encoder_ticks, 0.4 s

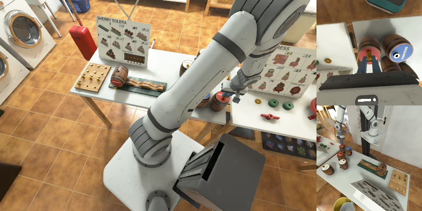R joints 112 36 115 22 22 -65, -102 -483 167, 8 -18 -98, 92 38 0, 14. Torso joints 600. Base. Head -55 61. Camera -39 96 833, 28 -40 -87, -82 -57 0
3324,2457,3360,2304,2300,1307,14,600,0,0,2048,1422,2741

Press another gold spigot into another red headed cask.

3325,2457,3360,2304,2300,1306,29,600,0,0,2048,1422,2741
